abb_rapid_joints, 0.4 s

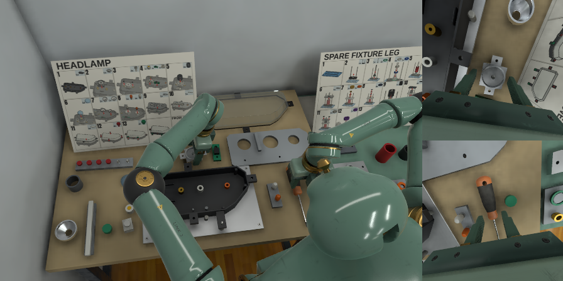R joints 125 40 -100 136 -110 98 -102, 384 -135 53, 1 0 -100, -25 -97 0, 39. L joints 114 18 -99 76 -127 114 101, 616 128 33, 2 19 -98, 99 -14 0, 68. Torso joints 171. Base. Camera 89 314 902, 52 -24 -82, -37 -93 4
T_ROB_R: MoveAbsJ [124.7,40.1,-100.4,135.7,-110.1,97.8,-101.5], vmax, fine, tool0;
T_ROB_R: g_MoveTo 38.9;
T_ROB_L: MoveAbsJ [113.9,18.4,-99.2,75.8,-126.7,114.0,100.8], vmax, fine, tool0;
T_ROB_L: g_MoveTo 68.2;
Set_torso [171.3];
Set_base [0.0,0.0,0.0];

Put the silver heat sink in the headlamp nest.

T_ROB_L: MoveAbsJ [113.3,18.4,-99.2,76.0,-126.9,113.3,100.8], vmax, fine, tool0;
